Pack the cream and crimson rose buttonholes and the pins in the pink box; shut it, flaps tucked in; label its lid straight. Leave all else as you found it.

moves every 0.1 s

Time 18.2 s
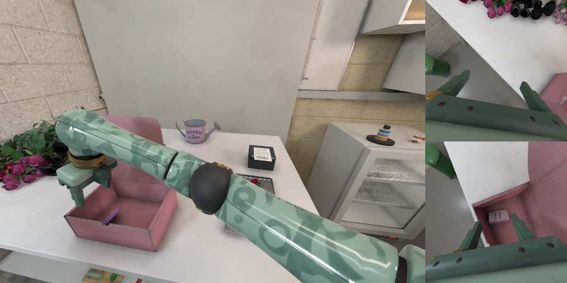C527 R416586331470595510531500595064e499555307 L342574305479586546591500541110e368558217 E476527

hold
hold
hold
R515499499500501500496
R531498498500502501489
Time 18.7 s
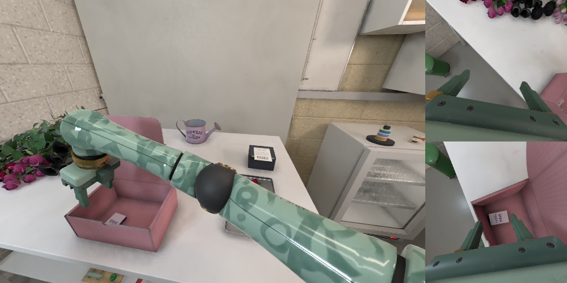C527 R420586331470595511532499595053e502557309 L342574305479587546591500541110e368558217 E476527

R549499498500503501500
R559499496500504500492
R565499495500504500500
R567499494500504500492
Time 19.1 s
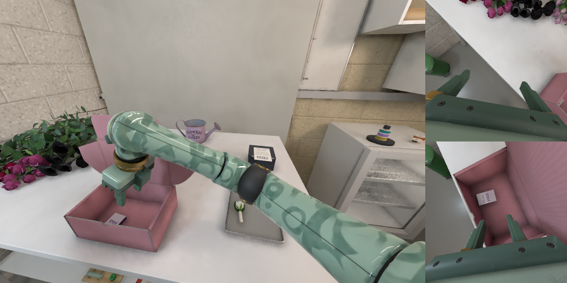C527 R445585329468594514538499593037e523566321 L342574305479587546591500541110e368558217 E476527

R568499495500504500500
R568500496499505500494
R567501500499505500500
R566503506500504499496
